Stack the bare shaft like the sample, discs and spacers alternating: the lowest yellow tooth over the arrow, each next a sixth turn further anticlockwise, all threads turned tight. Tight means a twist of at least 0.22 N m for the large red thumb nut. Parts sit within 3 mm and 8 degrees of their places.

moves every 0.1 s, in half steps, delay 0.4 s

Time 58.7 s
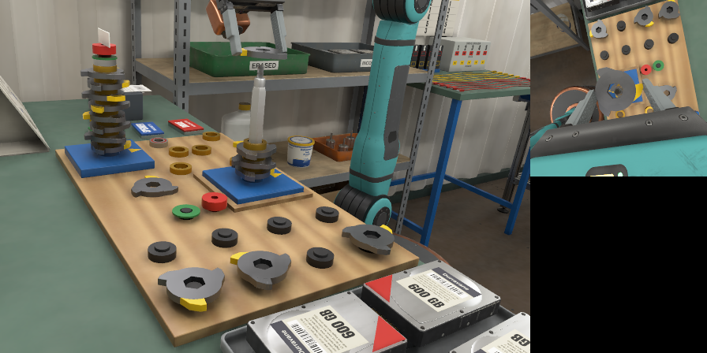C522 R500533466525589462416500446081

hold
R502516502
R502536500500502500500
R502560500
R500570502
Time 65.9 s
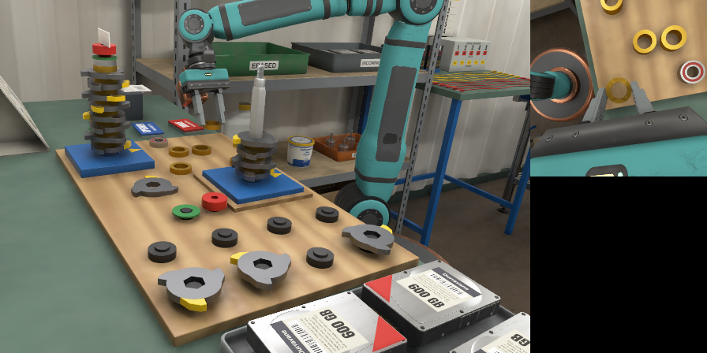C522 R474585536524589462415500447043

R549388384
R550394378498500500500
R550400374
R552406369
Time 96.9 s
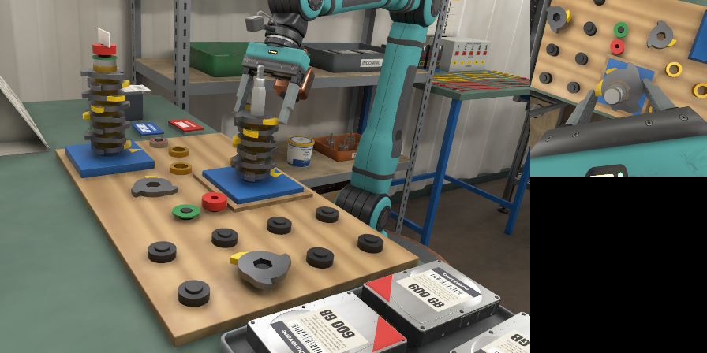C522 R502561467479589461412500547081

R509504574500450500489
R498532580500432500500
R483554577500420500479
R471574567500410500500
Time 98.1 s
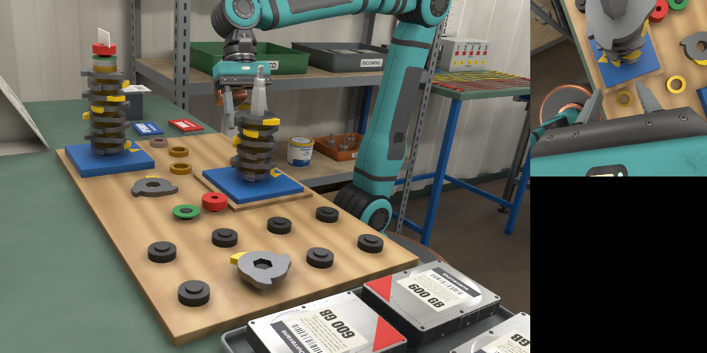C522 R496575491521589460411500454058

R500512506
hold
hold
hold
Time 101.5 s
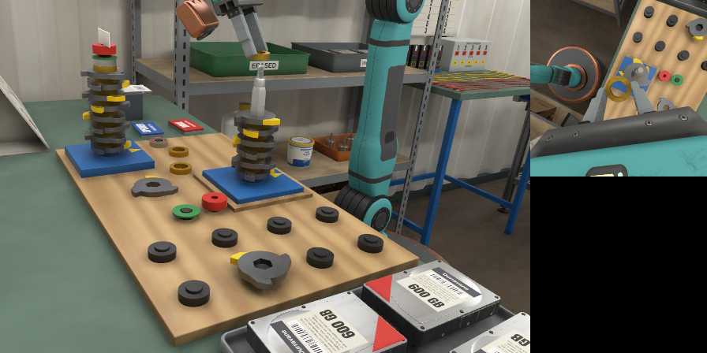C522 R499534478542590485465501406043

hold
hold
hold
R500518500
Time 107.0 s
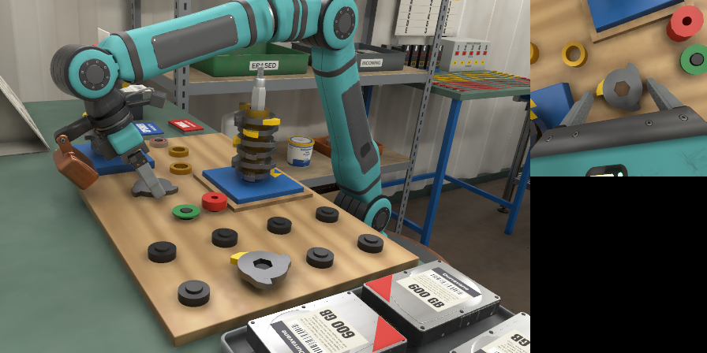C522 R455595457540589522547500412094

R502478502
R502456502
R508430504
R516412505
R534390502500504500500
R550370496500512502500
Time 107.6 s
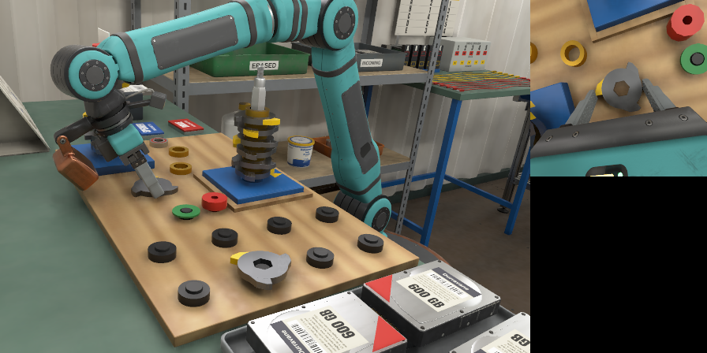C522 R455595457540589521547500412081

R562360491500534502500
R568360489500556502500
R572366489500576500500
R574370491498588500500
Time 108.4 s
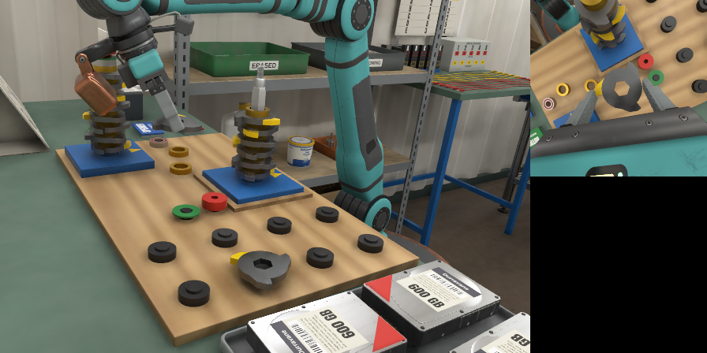C522 R467561455543590510523501403081

R596412550498598498500
R599434566498590498500
R589468568498572498500
R573496561498554498500
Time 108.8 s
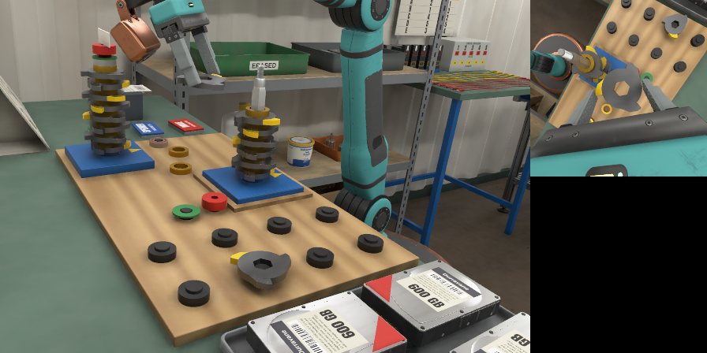C522 R480541455541590487468501405081

R548512542498534498500
R529516525
R517510513500508500500
hold
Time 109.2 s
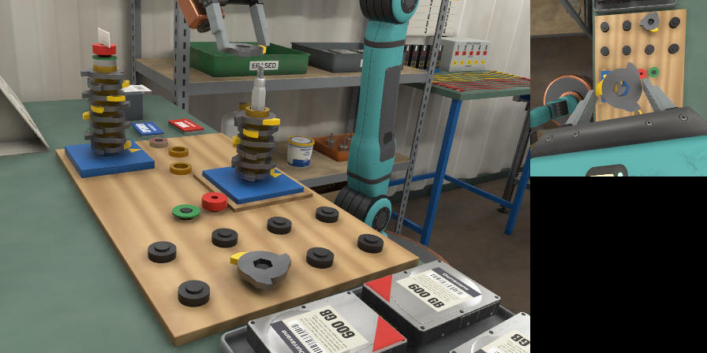C522 R495530463529590467425500434081

R506500504
hold
hold
hold
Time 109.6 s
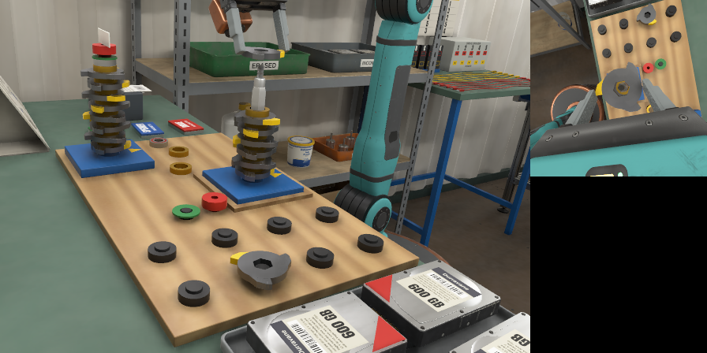C522 R502533468525589462416500446081

hold
R500514502498502500500
R498534500
R498558500500504500500
R500570500
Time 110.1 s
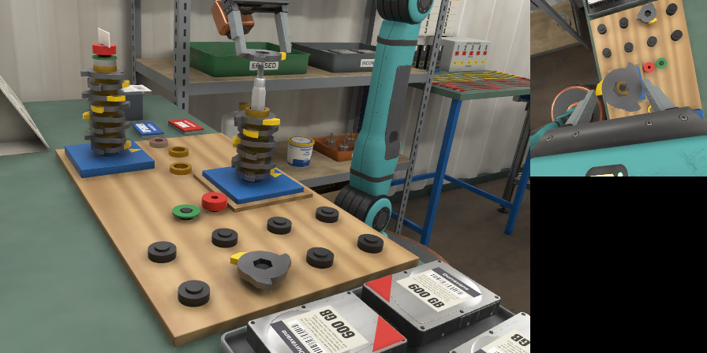C522 R502533469524589462416500446081

R502566502
R502556502
R500550502
R500550504
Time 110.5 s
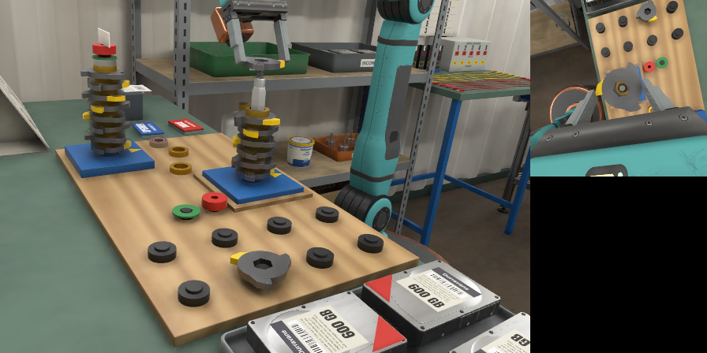C522 R502538468524589461415500447081

R500542502
R502530502
R502514502
hold
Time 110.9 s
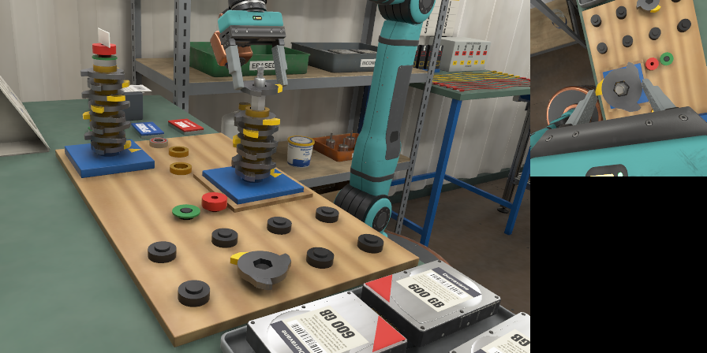C522 R502549468524589462415501448081

hold
hold
R502496502498500500513
R502492502
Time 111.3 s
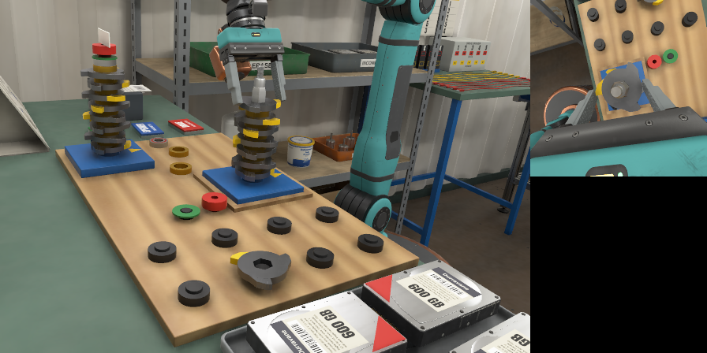C522 R502555468524589462415500448081

R500476502
R498462504500500500500
R491460516
R479472531
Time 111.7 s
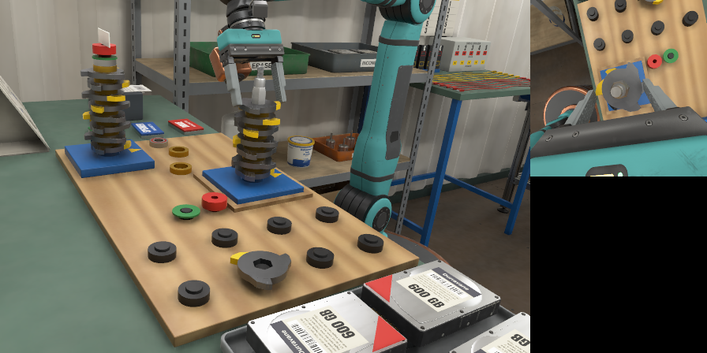C522 R502555468524589462415500448093

R457502558500498500500
R432534579500494500490
R414566590500490500500
R404588590500486500475
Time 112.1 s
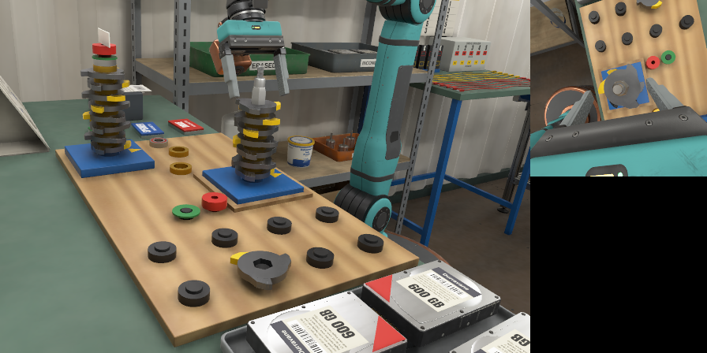C522 R501551469524589461415500448094

R400600587500482500500
R398604585502482502464
R396602583502482502500
R396596583502484502500
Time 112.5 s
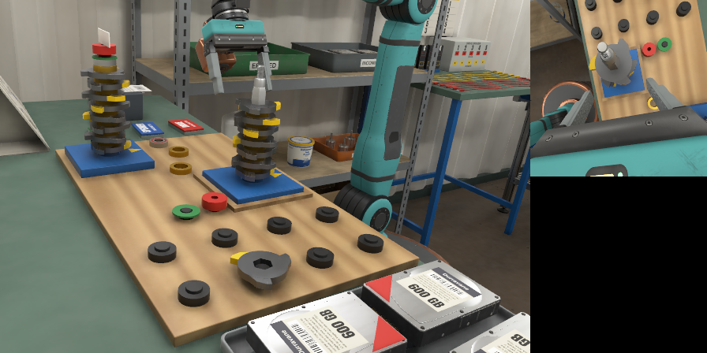C522 R492554479525589462416500446094

R405582576500486500500
R421566566
R446546547
R467530530502498502500
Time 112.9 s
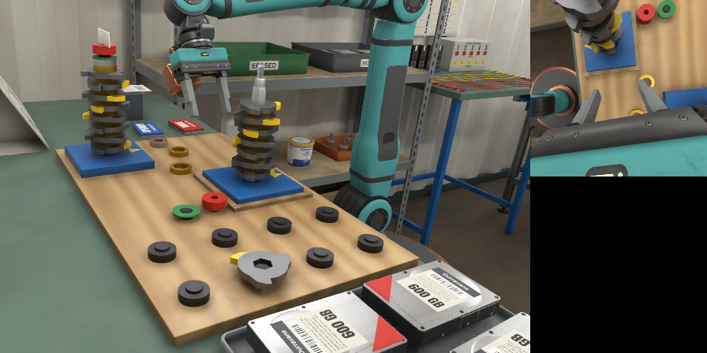C522 R476571493529589464422500438058

R485516515
R494508508
R498504504
hold
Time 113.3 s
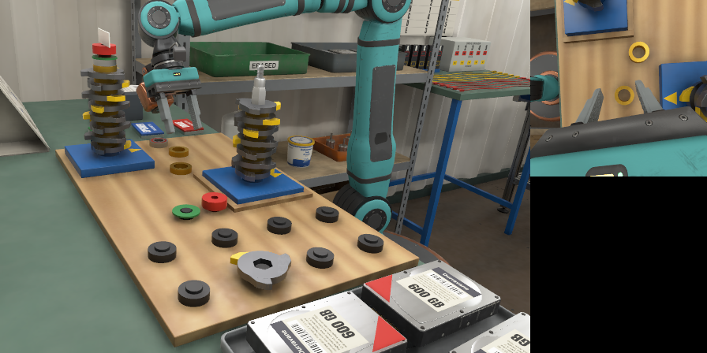C522 R462583504531589466426500433058

hold
hold
hold
hold
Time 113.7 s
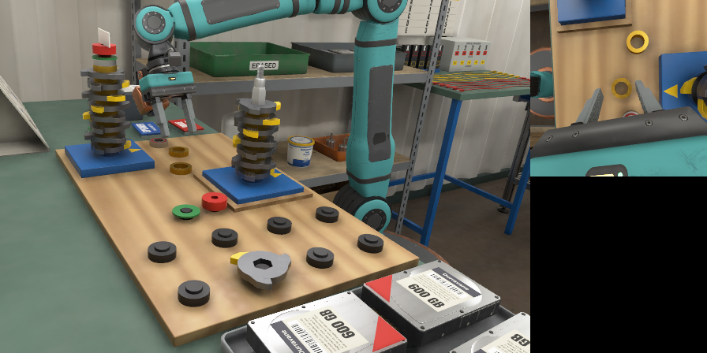C522 R460585506531589466426500433058

hold
R502498500
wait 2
R502514498
R500528496
R500542496
R500544498
R502534500
R502524500
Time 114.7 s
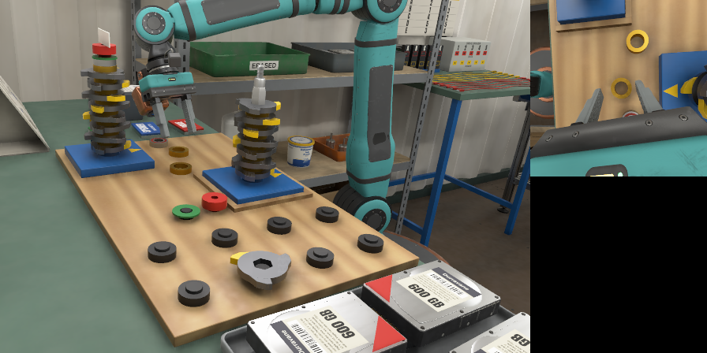C522 R459586506531589467426500433058

hold
R502506500500500500473
hold
hold
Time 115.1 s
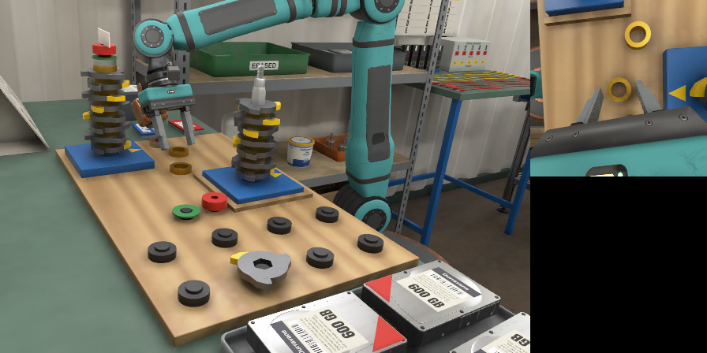C522 R459593505531589467426500433058

hold
R502496502
R502478502
R504456500
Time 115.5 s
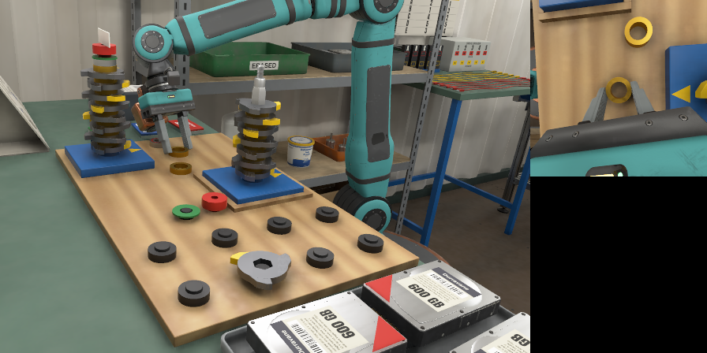C522 R459595505531589467426500433043

R508432494500498502500
R517418485500496502500
R533398472500488500500
R548380460500480500500
R564368449500472500500
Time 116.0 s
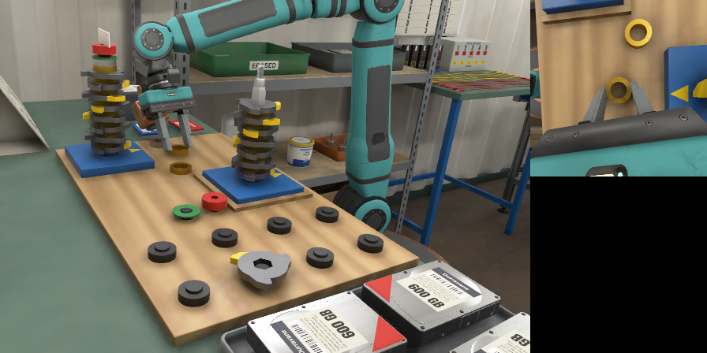C522 R459592505531589467426501433042

R574362445500468500500
R579364440500464500500
R583368438498462498500
R587374432498460498500
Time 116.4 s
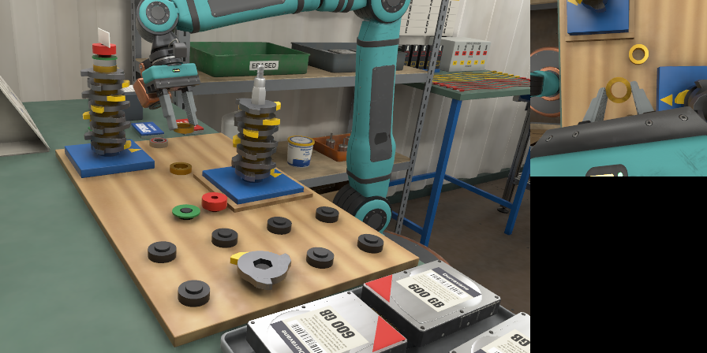C522 R463577502532589469430500429042

R591380426498462496500
R594388418498464498500
R594400412500468498500
R588426416500476498500
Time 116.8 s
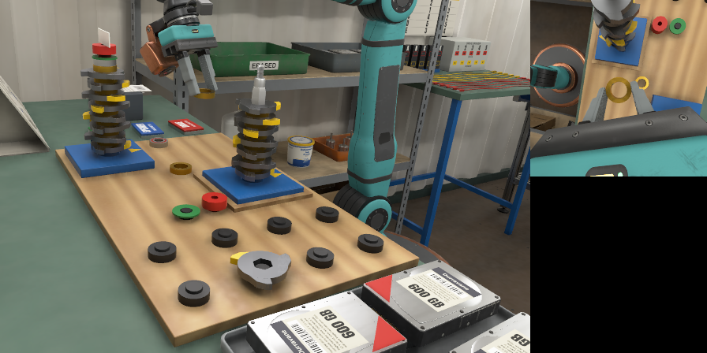C522 R475556492536590476444500417042

R577456426500484496500
R556484447498492496500
R536498466498496498500
R519504483
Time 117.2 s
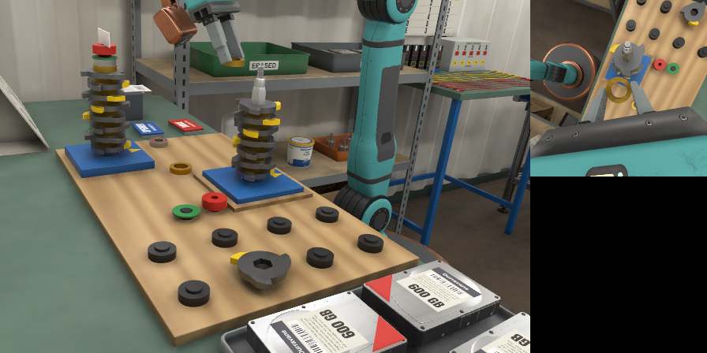C522 R490537479541590483462500407042

hold
hold
R502500502
hold
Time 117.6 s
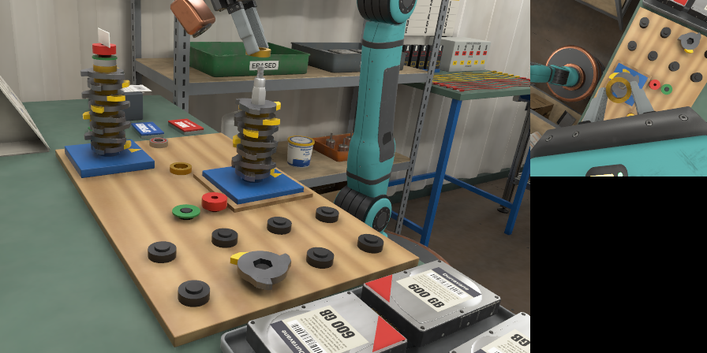C522 R500532469543589487469500405042

R502498502
hold
hold
hold
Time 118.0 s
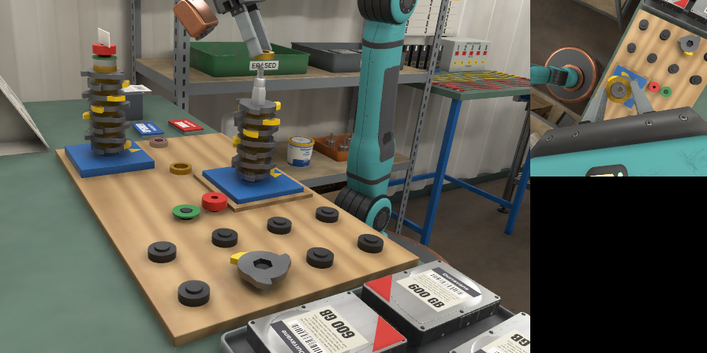C522 R501533468543589486470500405042

hold
R500496504
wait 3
R500514502
R500532500
R500556500
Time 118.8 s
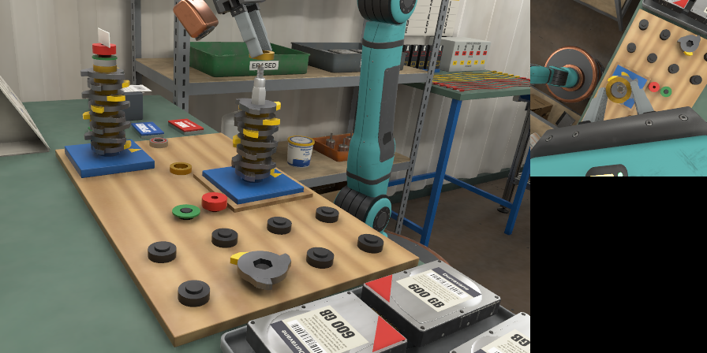C522 R501533468543589486469500405042

R502568500
R502564502
R502554504
R500546504
R500542502
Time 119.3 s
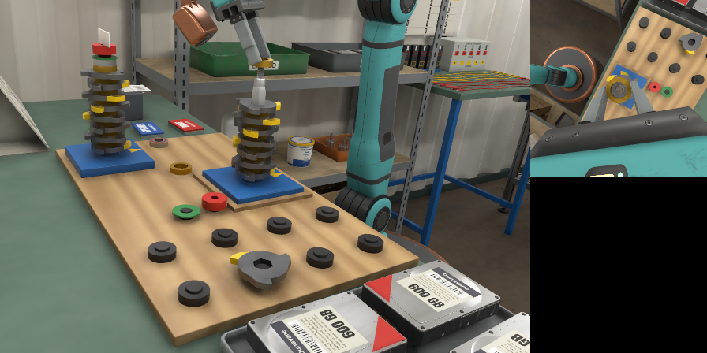C522 R501537468543589486469500405042

R500534502
R500524502
R502514502
hold
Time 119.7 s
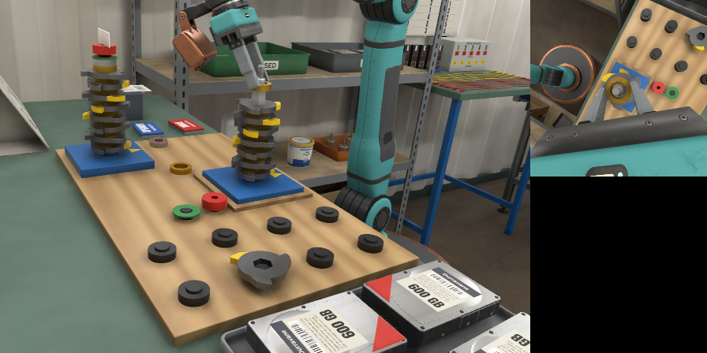C522 R501547468543589486469500405042

hold
hold
R500496504500500500516
R500490504
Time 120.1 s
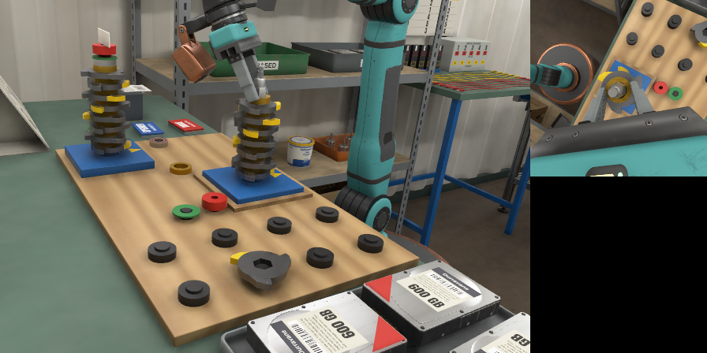C522 R501553467543589486470500405042

R500474502
R500456502
R488434505500498500500
R474418505500494500500
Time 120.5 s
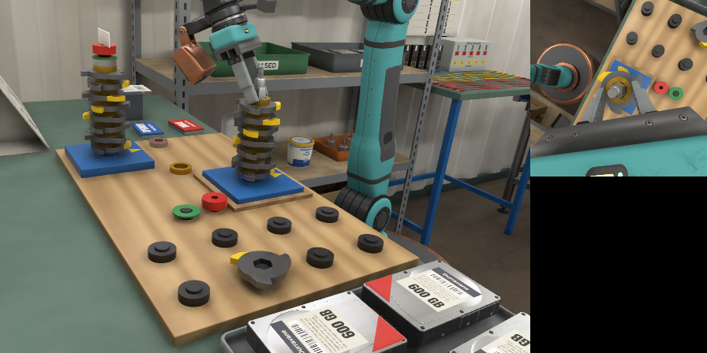C522 R501553467543589486469500405057

R458406498500490500500
R451408482500488500500
R458436452500486498500
R470476423500484498504
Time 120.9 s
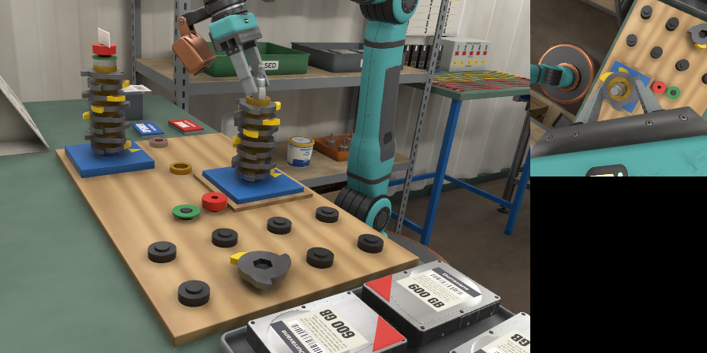C522 R500548468543589487470500405058

R491524396500482498500
R508558379500478500508
R520578375498476500500
R526588375498474500508
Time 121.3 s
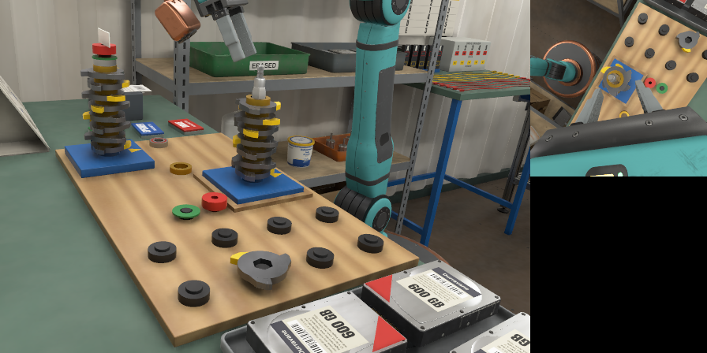C522 R493534465543589489475500403058

R528592377498474500500
R532594378500474500509
R534594378500474500500
R537594380498474500507
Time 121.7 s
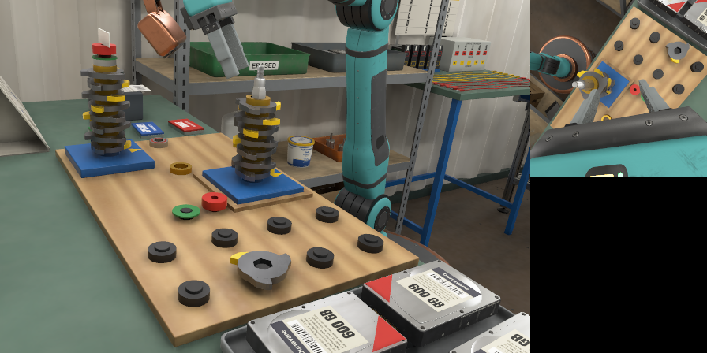C522 R492540447545589495487501401070

R536594378498476500500
R536592378498476500500
R534590378500480500500
R535588382498482500500
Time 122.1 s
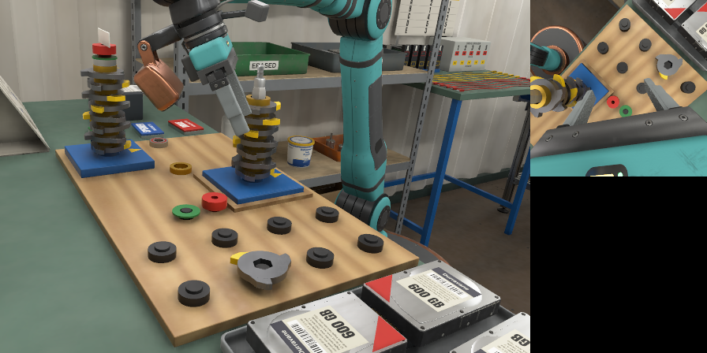C522 R497556427545589502502501400087

R529576399498488500500
R524562421498492500500
R516542449
R509528474
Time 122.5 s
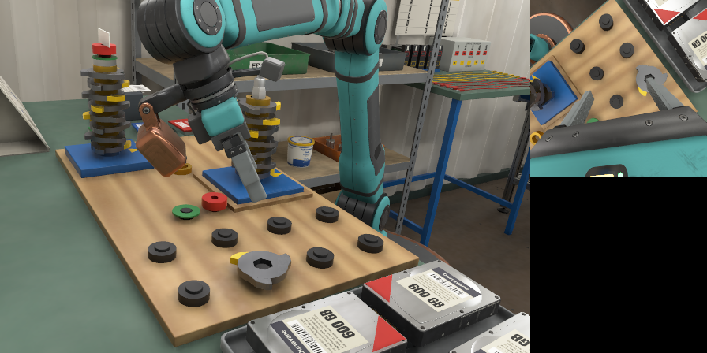C522 R502571406544589508516501401094

R506516490
hold
R502502500
hold
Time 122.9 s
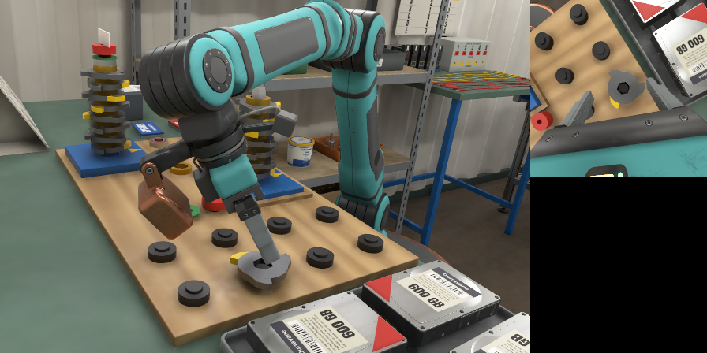C522 R506583391544589510522500402094

hold
hold
R500510500
R500522498
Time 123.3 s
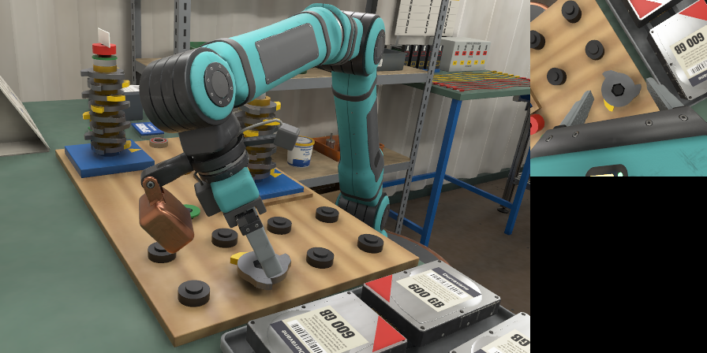C522 R507585390544589510522500402094

R500532498
R500532500
R500524502
R500516502
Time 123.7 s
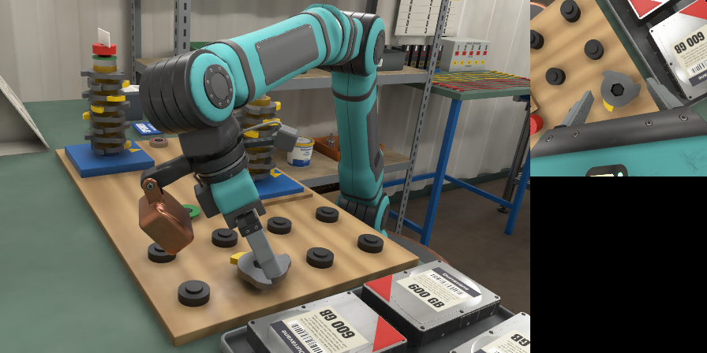C522 R507586389544589510521500402094

hold
R502504502500500500473
hold
hold
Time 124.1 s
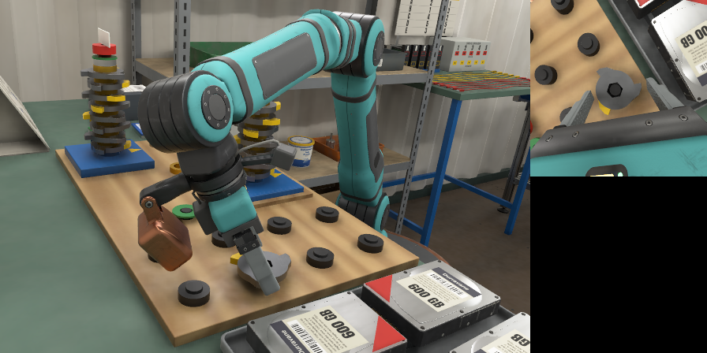C522 R506591389544589510522500402094

hold
hold
hold
hold
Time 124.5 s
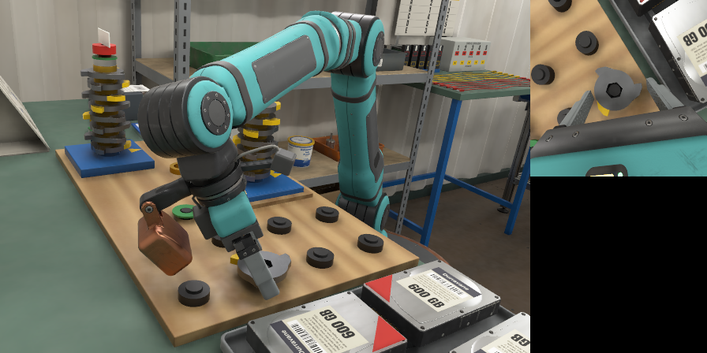C522 R506593389544589510521500402094

hold
R500492502
R500476504
R500454504500502500500
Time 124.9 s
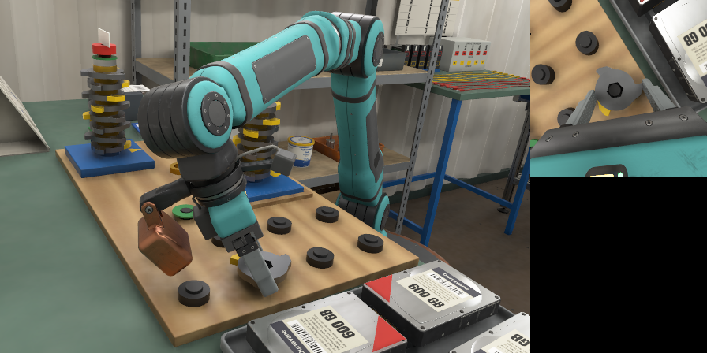C522 R506593389544589510522500402081

R498426510500506500500
R495406522500512500500
R490388547500524500500
R487380573500534500500
R488378593498544500500
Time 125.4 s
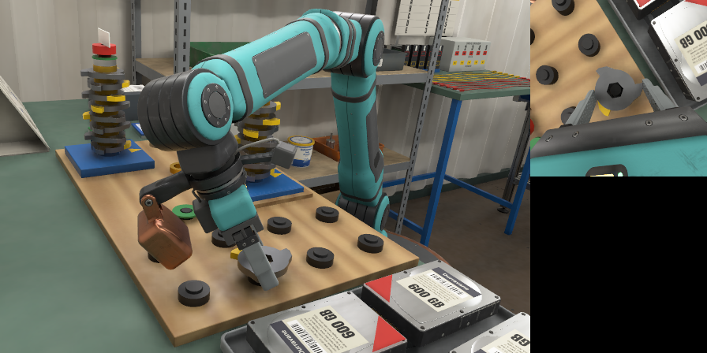C522 R506589389544589510521500402081

R489384605500550500500
R489392613500556502500
R489396617500560502500
R492400621500562502500
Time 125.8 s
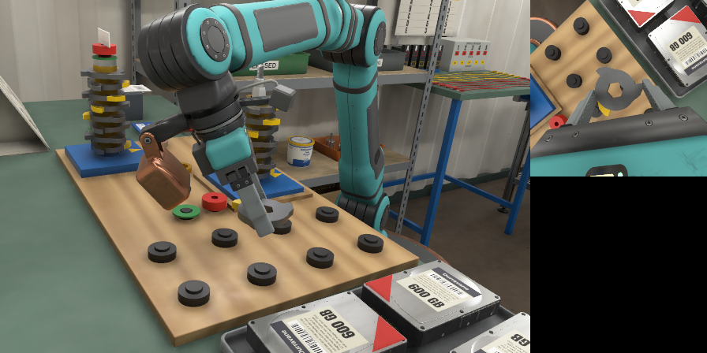C522 R505572397545589504507500400081

R492404623500564500500
R492410625500564500500
R492414627500562500500
R492418631500560500500
